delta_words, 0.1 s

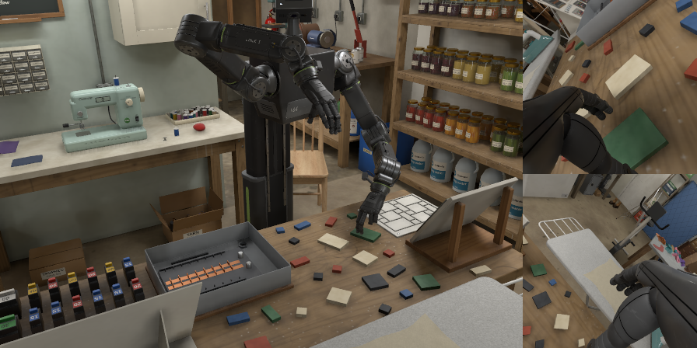R 150 376 1153, 0 100 0, 62 0 -78, 81, tips 13 -10 103, 18 89 104, 3 90 105, -11 90 102, -24 88 86. L 326 798 1351, 0 100 0, 65 0 76, 74, tips 13 4 105, 20 -82 106, 5 -82 105, -9 -34 56, -18 -33 50. Base. Camera 837, -1 41 91, 100 3 0

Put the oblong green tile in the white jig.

R right 0 tipaway 0 L down 4 close 1t500500500i500499500m500500500r500500500l500500501
